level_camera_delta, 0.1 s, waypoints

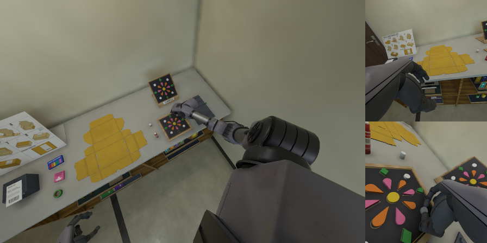R -47 867 470, 0 100 0, -90 0 43, 6, tips 15 29 108, 22 56 110, 5 45 63, -12 43 56, -28 40 51. L -383 647 -166, 23 94 26, 76 -1 -64, 50, tips 15 -14 124, 23 -79 125, 5 -79 125, -11 -41 66, -27 -38 59. Base. Head -60 65. Camera 1660, 0 90 43, 100 0 0

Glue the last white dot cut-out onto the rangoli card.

R501499500500500500502t500498500i500502500m500500501r500499500l500499500 L500500500501500499501t500500500i500501500m500499500r500501499l500500499 B500500500
